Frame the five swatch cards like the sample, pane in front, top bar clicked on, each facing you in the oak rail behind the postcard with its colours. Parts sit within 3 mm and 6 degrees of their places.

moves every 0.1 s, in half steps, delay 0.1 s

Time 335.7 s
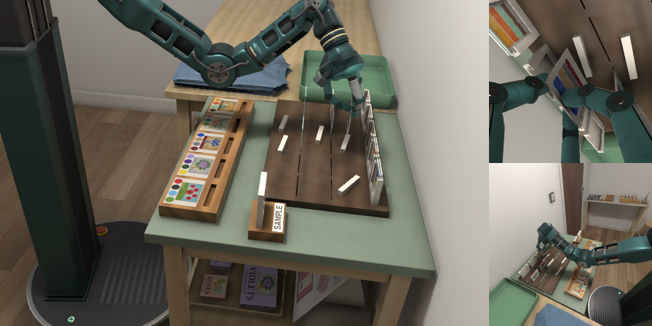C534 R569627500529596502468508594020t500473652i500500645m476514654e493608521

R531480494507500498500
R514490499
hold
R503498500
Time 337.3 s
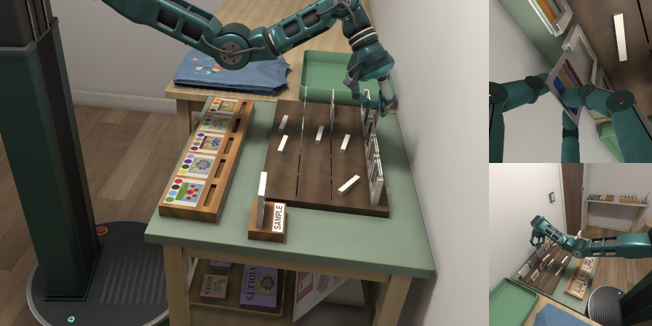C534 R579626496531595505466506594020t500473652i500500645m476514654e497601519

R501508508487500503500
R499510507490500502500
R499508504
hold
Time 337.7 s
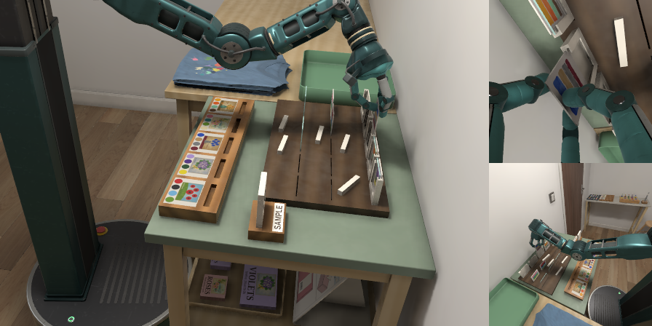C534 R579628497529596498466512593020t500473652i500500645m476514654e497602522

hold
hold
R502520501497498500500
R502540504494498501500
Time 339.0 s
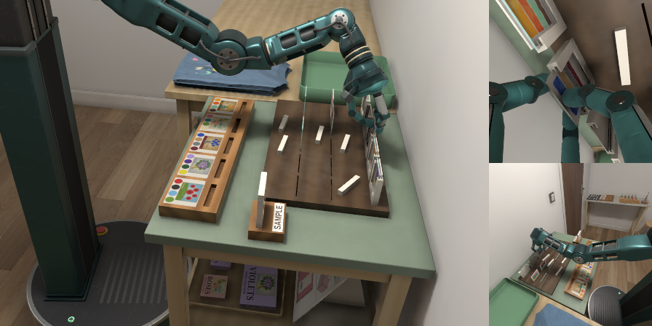C534 R580639498528596496466514593025t500469652i502501646m475515654e494606523

Rt500493500i508504504m495503500
Rt500496501i508505504m496502500
Rt500498501i508505503
Ri505503502m498501499
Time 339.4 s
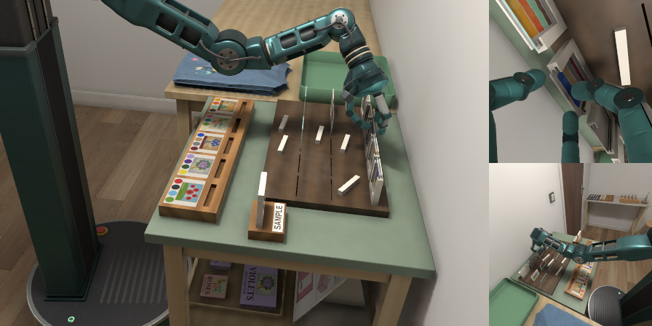C534 R580639498528596496466514593041t500462652i511507651m469518653e494606523

Rt500501500
hold
hold
R497476500
R489456501
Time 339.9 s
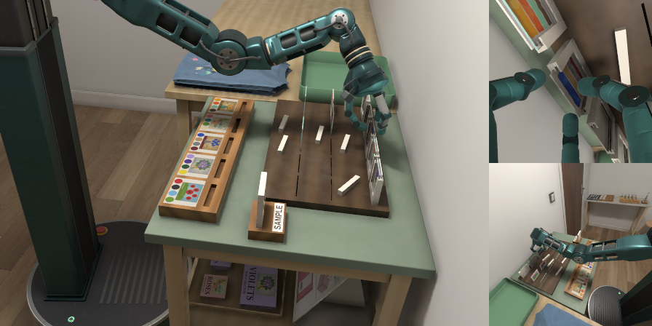C534 R579639498528596496466514593045t500463652i515509652m468518653e495606523

R457466508
R422492516
R401508519502502501500
R395512519
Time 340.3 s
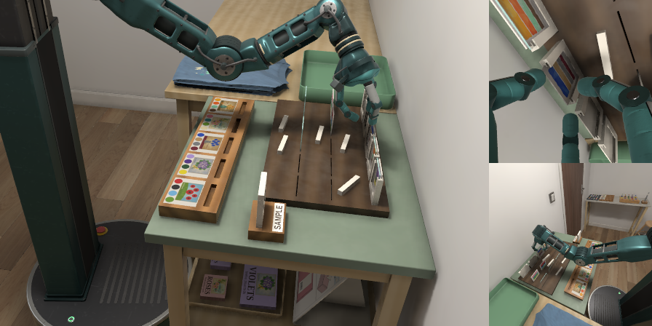C534 R569633500529596495466515593045t500463652i515509652m468519652e488616524

R394516518
R397516518500502503500
R408514517
R425512515
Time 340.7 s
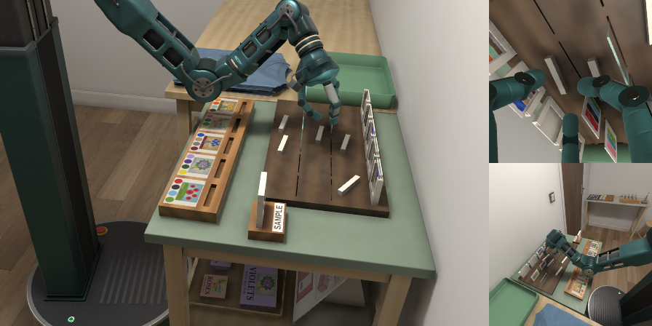C534 R547636504529596495467514593045t500463652i515509652m468519652e475629526

R454508508
R479504503
hold
hold
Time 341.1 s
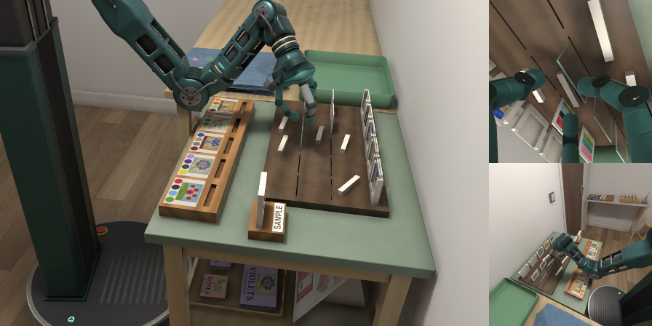C534 R538637505528596496467514593045t500463652i515509652m468519652e471632527

hold
hold
R500518500
R500536500500502500500
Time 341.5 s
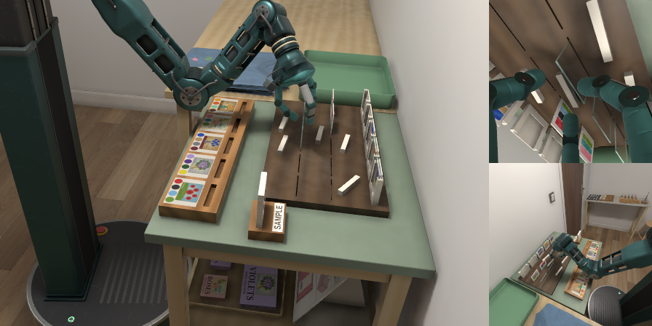C534 R539638505528596496467514593045t500463652i515509652m468519652e471633527

R500542500
R500534500
R500520500
hold
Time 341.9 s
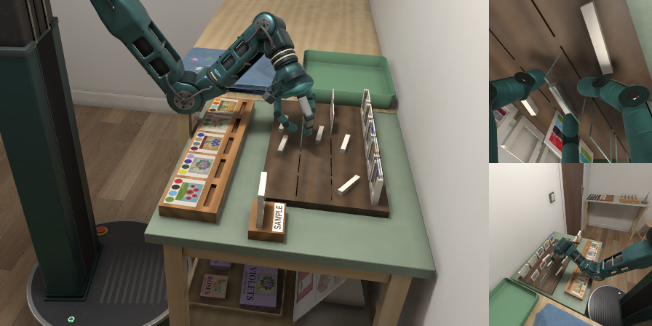C534 R539645505528596495468514594045t500463652i515509652m468519652e467635527

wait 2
Rt500508500i491495495m506497500
hold
Rt500508500i492495496m506497500
Ri493496497m505497500
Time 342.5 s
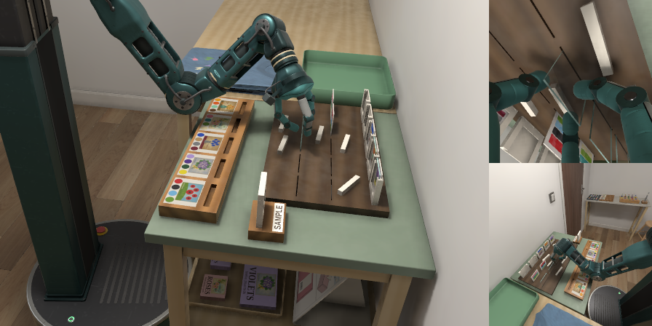C534 R539645505528596495468514594031t500470652i508505648m472516653e467635527

Ri494496497
Ri494496497m502499500
Ri495497497
Ri494497497
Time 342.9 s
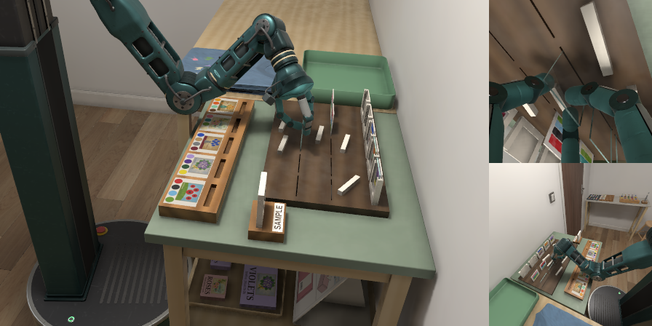C534 R539645505528596495468514594022t500472652i502501646m476514653e467635527

Rt500501501i494496497
hold
Rt500502501i493496496
Rt500503499i492495494m501499500
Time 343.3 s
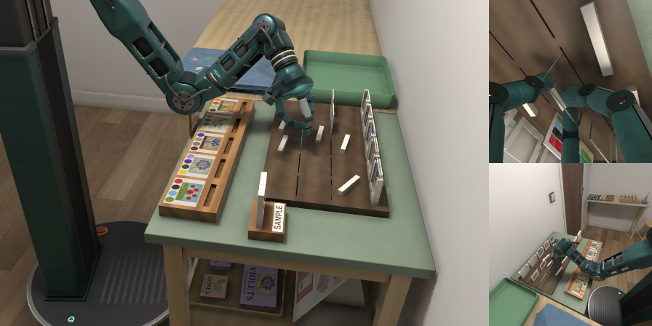C534 R539645505528596495468514594021t500472654i500500646m476514653e467635527

R500496500t500504498
R500476500
R504452498
R528440495501500498500
R553442492506500499500t500499500i497498497
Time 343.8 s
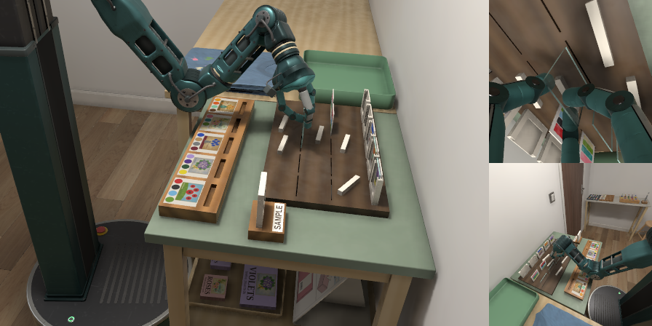C534 R541637505528596496468514594020t500473652i500500646m476514653e473631527

R578452487507500501500i496498496m501499499
R595462483508500499500i495497495m502499498
R601466482508500499500i493496494m502499498
R599468484508500499500t500502499i492496494
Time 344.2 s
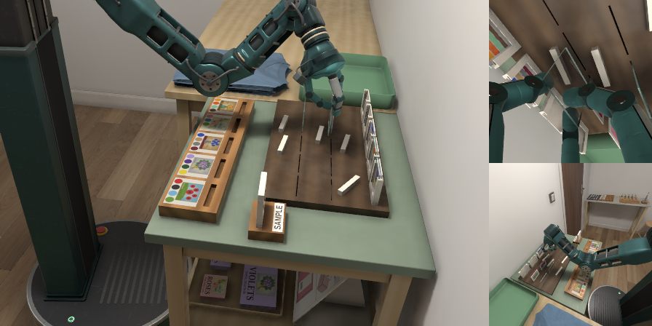C534 R559628502527596501468508594021t500472653i500500645m476514652e487617523

R590470486508500499500
R573476488507500498500
R545486493
R520496498
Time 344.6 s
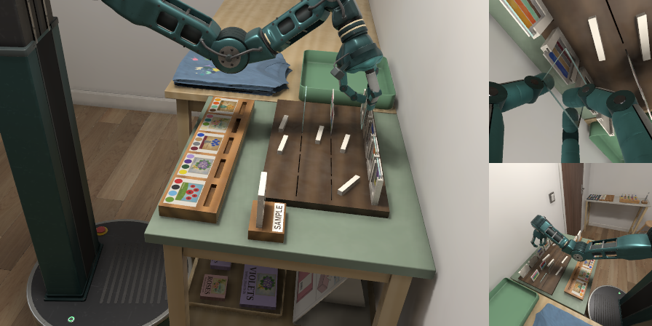C534 R574623499527596506468503595021t500472652i500500645m476514652e496602520

hold
hold
hold
R509506495503500497500
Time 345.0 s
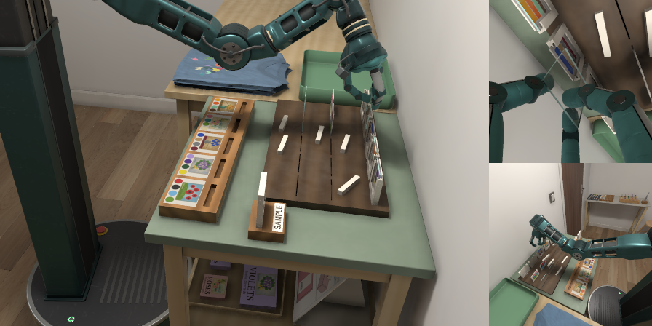C534 R575623499528596506468504595021t500472652i500500645m476514652e497602520

R519510493503502497500
R520512491
R516510493
R508506494
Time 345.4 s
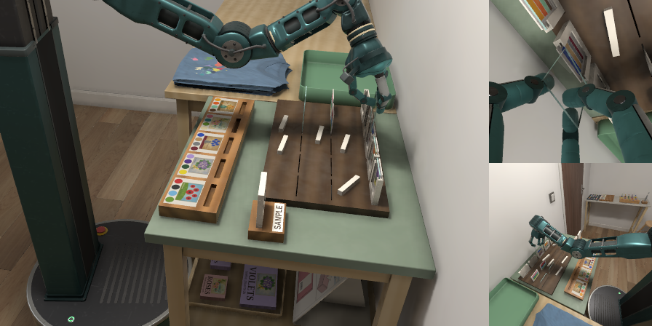C534 R579626498529595507469503595021t500472652i500500645m476514652e497599519

hold
R498500499
hold
hold
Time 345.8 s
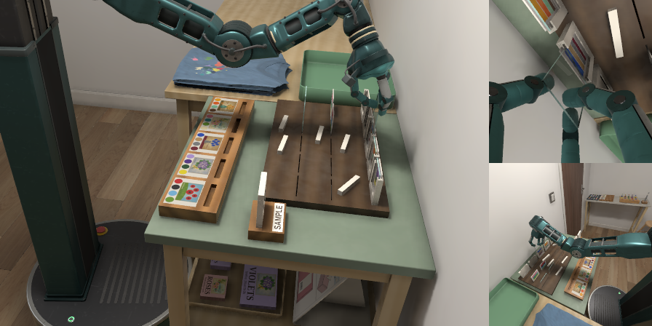C534 R579626497529595507469503595021t500472652i500500645m476514652e497599519

R494500501
R490500499
R491500495
R496500492
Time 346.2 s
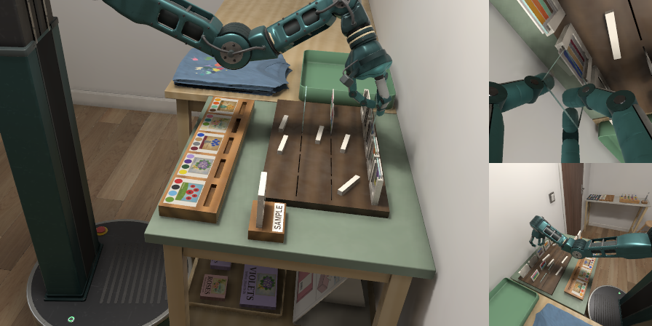C534 R578626497529595507469503595021t500472652i500500645m476514652e497601519

R501502493498500499500
R504502495494500501500
R504504501490500502500
R504506508487500503500
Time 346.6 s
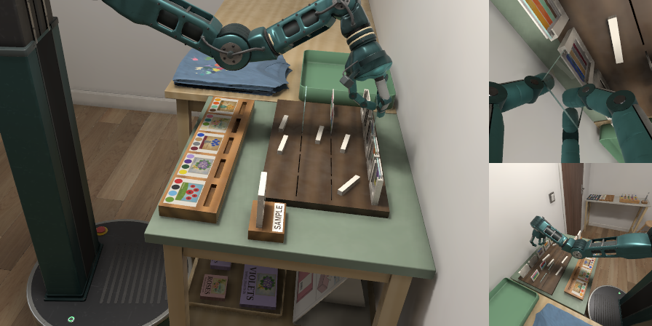C534 R578627496529596503469506595021t500472652i500500645m476514652e497601519

R502508510487500503500
R501510508492500501500
R500506503494500501500
hold
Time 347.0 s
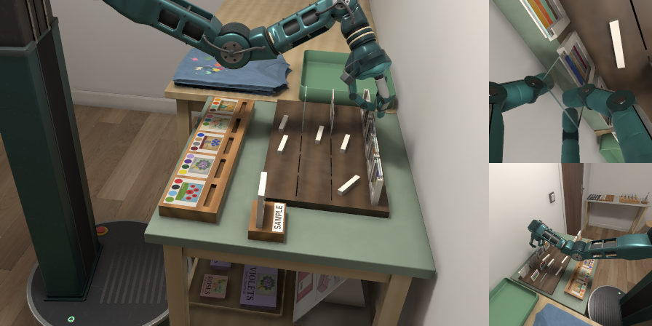C534 R578628497528596497468512594021t500472652i500500645m476514652e497602522

R500500500500500500500
hold
R500504500
R500516503497500500500
R501532506493500502500
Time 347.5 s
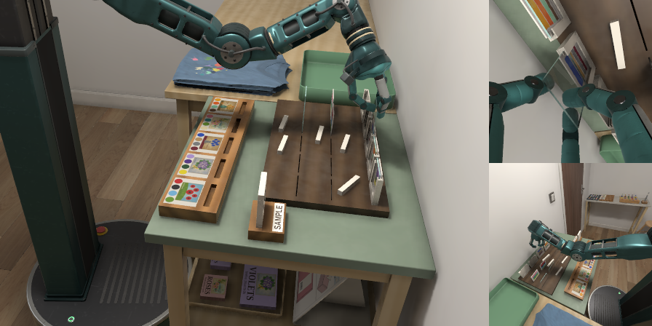C534 R578629497528596496469513594021t500472652i500500645m476514652e496602522

R501542506
R502540501497500500500
R498524499
R498508499
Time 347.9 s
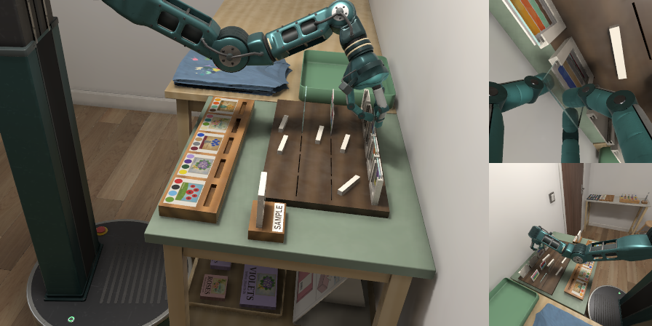C534 R579637498527596493468515594021t500472652i500500645m476514652e495605524

hold
hold
Rt500492500i508504505m495503500
Rt500493499i509505505m496502498
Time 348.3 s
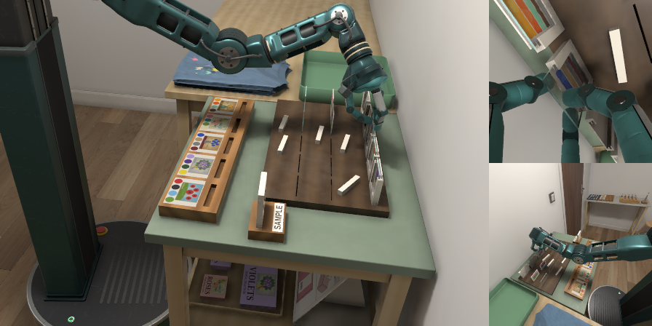C534 R578637498527596493468515594022t500471652i500500645m475514651e495605524

Rt500493499i509505506m496502499
Rt500495500i508505504m494504500
Rt500497501i507504503m495503502
Rt500499501i506504502
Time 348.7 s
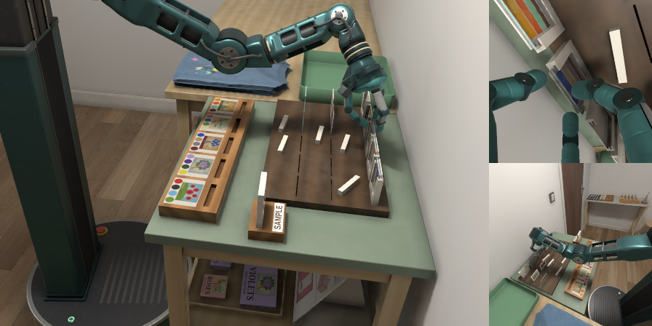C534 R578637498527596493468515594041t500463652i511507652m469518651e495605524

hold
hold
hold
R495484509
R485470521m501500500
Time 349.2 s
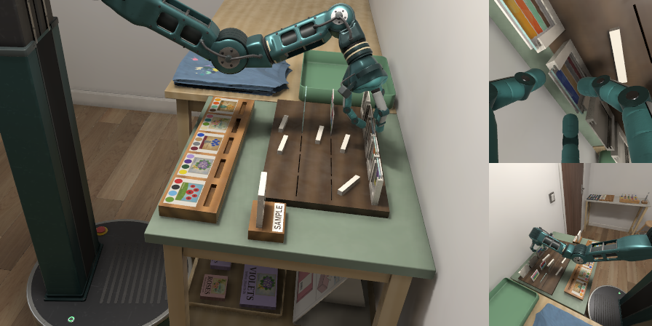C534 R578637498527596493468515594045t500463652i515509653m467519652e495605524

R469482547
R453504572501500498500
R444516583
R445514582
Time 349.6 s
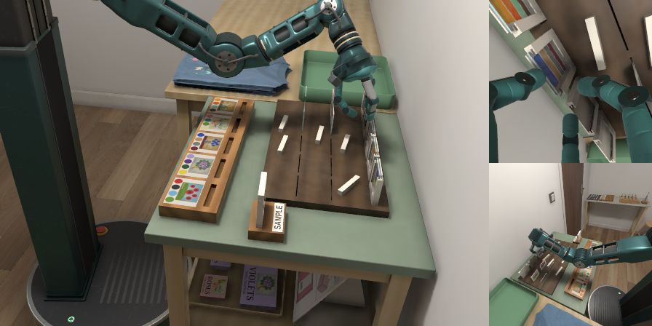C534 R571634509528596494469515594045t500463652i515509653m468518652e490614531

R451514571502500501500
R460512558
R476508535
R490502515
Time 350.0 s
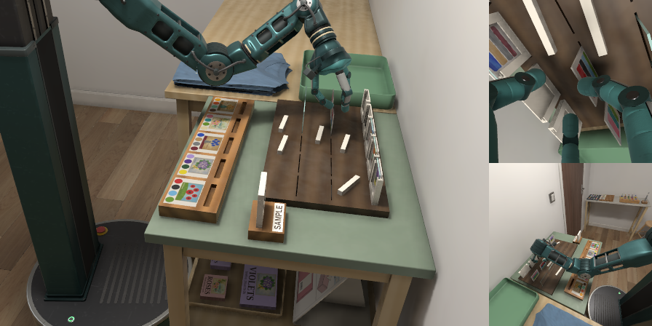C534 R561637523528596494468515594044t500463652i515509653m468518652e484620537

hold
R502500501
R502500501
hold
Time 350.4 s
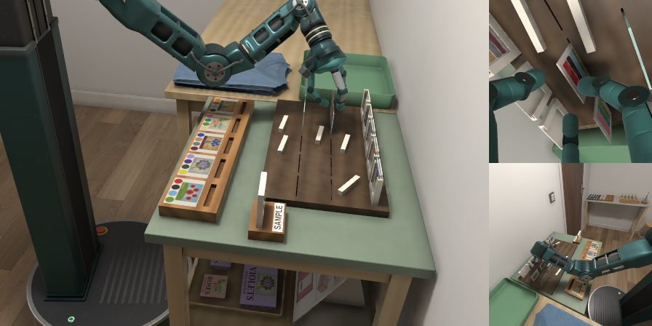C534 R561637524528596494469515594044t500463652i515509653m468518652e484620538

R500502500
R500518500500498500500
R498534499
R498540499
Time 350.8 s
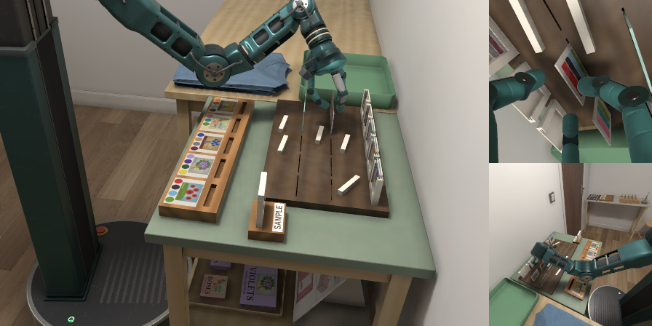C534 R561641524528596495468515594044t500463652i515509653m468518652e483622537

R500534500
R500520500
hold
hold
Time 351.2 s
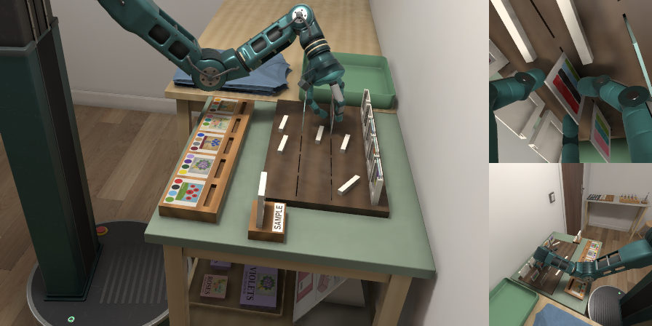C534 R561645524528596495468515594044t500463652i515509653m468518652e481624537

hold
Rt500509500i491495495m505497500
hold
Rt500508500i491495496m505497501
Ri493496497m505497500
Ri493496497
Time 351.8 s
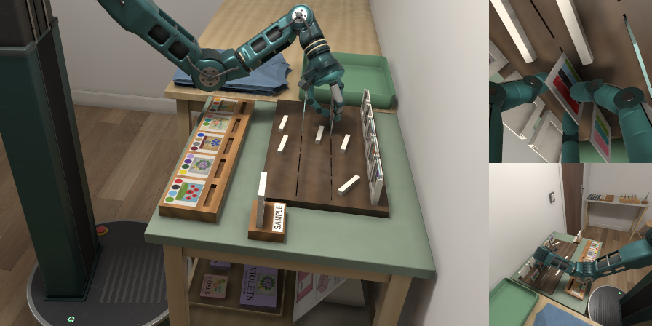C534 R561645524528596495468515594028t500472652i506504648m473516653e481624537

Ri493496497
Ri495497497
Ri493496495
Ri492495494
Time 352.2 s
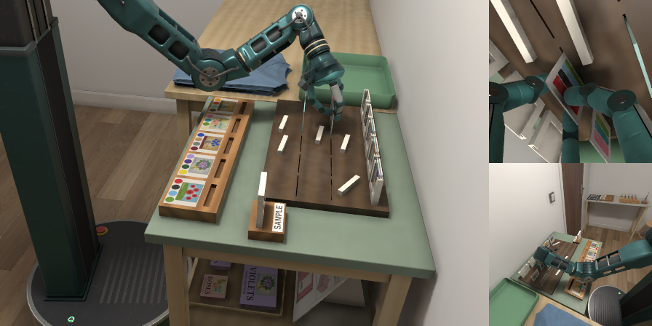C534 R561645524528596495468515593022t500472653i501501646m476514652e481624537

Ri492495494m502499501
Rt500502499i492495493m502499500
Rm503498500
R500496500t500503499
R500478500
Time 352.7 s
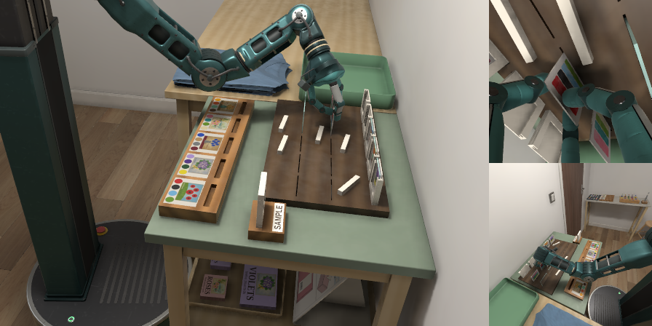C534 R561645524528596495468515593021t500472652i500500645m476514653e481624537

R503458500501500498500
R514442499504500498500
R528436495506500499500
R550440490510500501500
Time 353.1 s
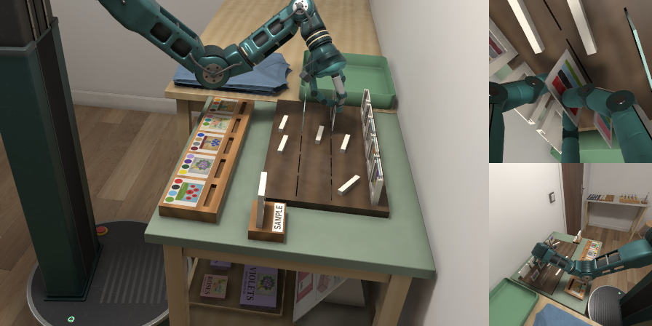C534 R563636524529596496467513594020t500473652i500500645m476514653e487618537

R567448485513500497500
R566456487513500497500
R553464489510500498500
R534478494507500498500
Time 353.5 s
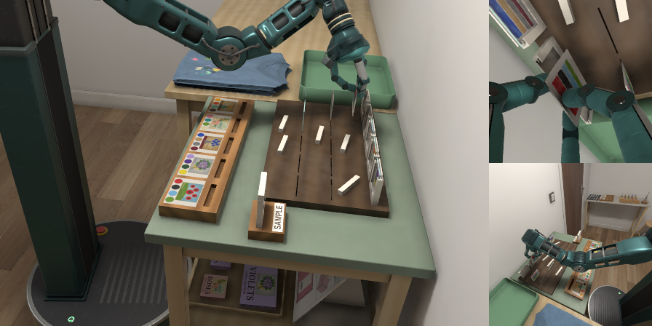C534 R575626522529596504468506594020t500473652i500500645m476514653e496603533

R515490497
hold
hold
hold
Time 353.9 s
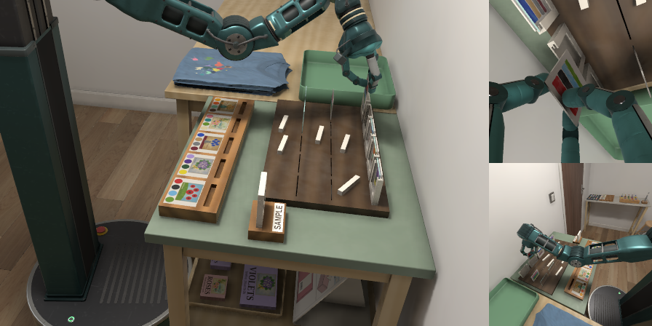C534 R579623521530595506468504595020t500473652i500500645m476514653e498601532

R513504497499498502500
R525508492497496503500
R526510491
R519510493
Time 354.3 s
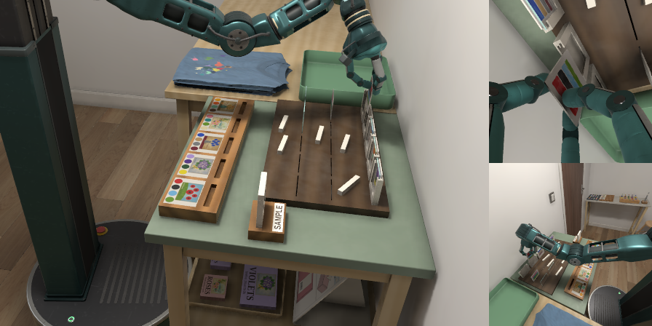C534 R582625520528596506466504594020t500473652i500500645m476514653e499597532

R509506492
R502502491
R498500493497500500500
R498502496494500501500
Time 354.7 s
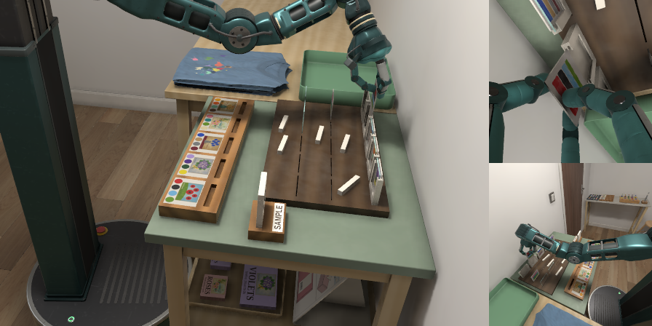C534 R583626518528596505466505594020t500473652i500500645m476514653e500596531

R499504504492500501500
R501508508487500503500
R499510510487500503500
R499508507492500501500
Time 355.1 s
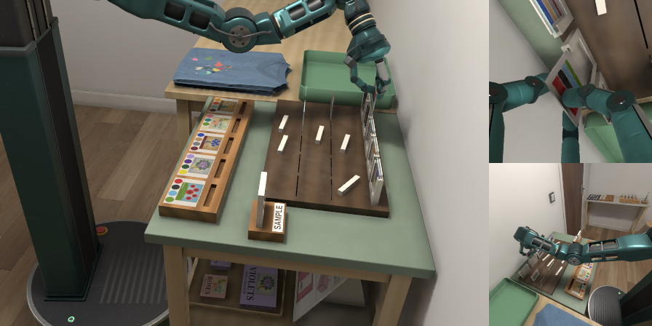C534 R583627519527596498466512593020t500473652i500500645m476514653e500596534

R500506503494500501500
hold
R500500500500500500500
hold
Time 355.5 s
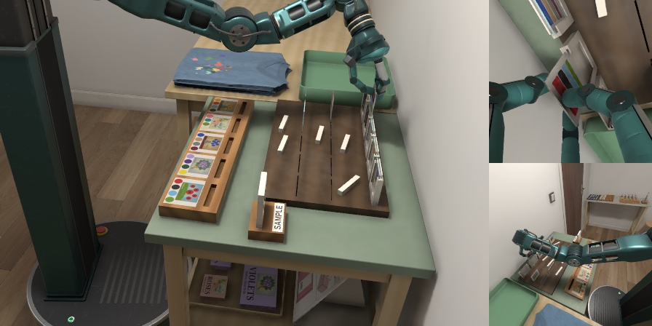C534 R583628520527596496466514593020t500473652i500500645m476514653e500596535

hold
R500520500498500499500
R500540503496500499500
R500554503
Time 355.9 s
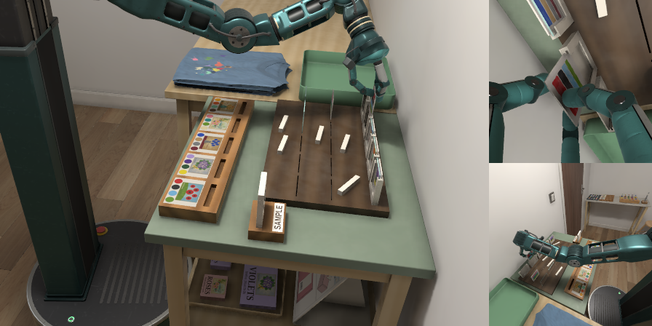C534 R583632520527596495466515593020t500473652i500500645m476514653e499598535

R502550501
R498532499
hold
R500500500
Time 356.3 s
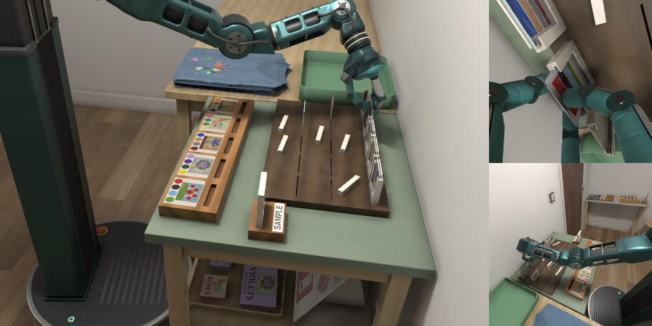C534 R583639520527596494466515593020t500473652i500500645m476514653e497601535

hold
hold
Rt500491500i507504505m494503500
Rt500493499i508505505m495503499
Rt500494498i509505505
